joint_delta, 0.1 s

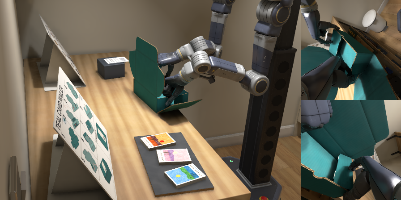R joints -24 10 -25 99 -49 -80 39, 469 -41 915, 33 -35 -88, 94 5 33, 67, tips 7 -5 123, 24 75 125, 7 80 124, -10 40 65, -21 39 58. L joints 10 11 -3 99 32 -84 -99, 491 172 877, 50 17 -85, -10 99 13, 0, tips 15 -43 123, 16 -55 125, 6 -45 63, -10 -43 56, -22 -41 51. Torso joints 630. Base. Camera 970 1481 1544, -27 -86 -43, -96 28 3

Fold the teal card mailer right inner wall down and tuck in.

R502502503494508498500498t499503500i501503500m500499501r500500500l500500500 L499500499484497502498500t503471485i506531483m500500500r500500500l501501501 T499
